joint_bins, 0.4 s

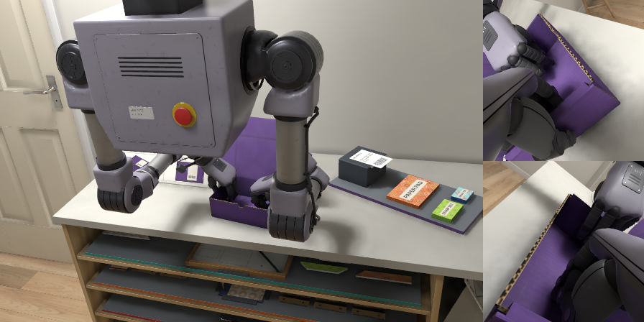R joints -7 -2 88 -140 76 92, 345 -39 13, 2 9 -100, 19 98 9, 0, tips 21 44 80, 20 37 120, 5 44 74, -11 40 66, -27 37 59. L joints -3 2 93 -147 85 77, 378 96 32, 22 9 -97, 13 98 12, 12, tips 15 -35 123, 22 -63 124, 5 -63 123, -12 -49 63, -28 -40 51. Torso joints 635. Base. Camera -794 -418 829, 83 31 -47, 31 -95 -9

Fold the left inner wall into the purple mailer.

128 129 129 128 128 128 0 128 128 128 128 128 129 128 128 128 128 128 128 128 128 128 139 126 108 125 136 137 1 129 128 127 128 128 128 128 128 128 128 128 128 128 128 128 128 128 128 128
